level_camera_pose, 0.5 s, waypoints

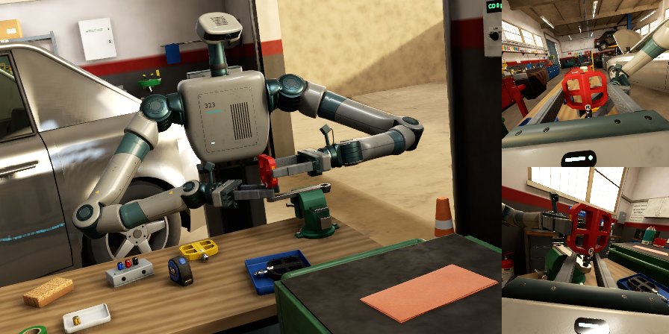R 5 438 1557, 94 -1 -34, -34 -1 -94, 39. L 3 373 1557, -95 0 -32, -32 0 95, 99. Base. Camera 1398, -3 22 97, 99 13 0
R501609639594499466466499406039 L501593639405500468468500595099 B500500500

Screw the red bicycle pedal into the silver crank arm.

R501609639594499533533500406039 L501593639405500468468500595089
